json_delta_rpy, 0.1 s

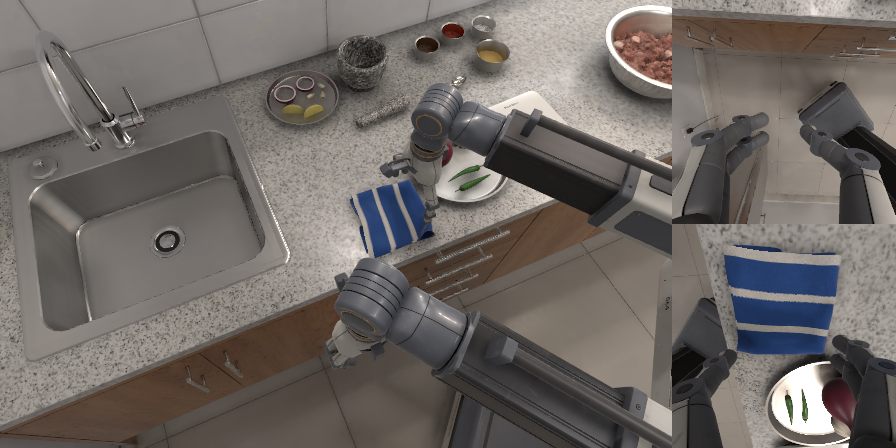R 621 -243 78, 1 -1 -100, 70 -71 1, 105, tips 0 -62 146, 12 61 147, -12 60 147. L 606 103 143, 0 1 -100, -71 -71 0, 33, tips 0 26 145, 12 -24 146, -12 -24 146. Camera 578 261 858, 19 -43 -88, -93 -37 -1

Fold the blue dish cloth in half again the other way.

{"right": {"grip": 0.84}}
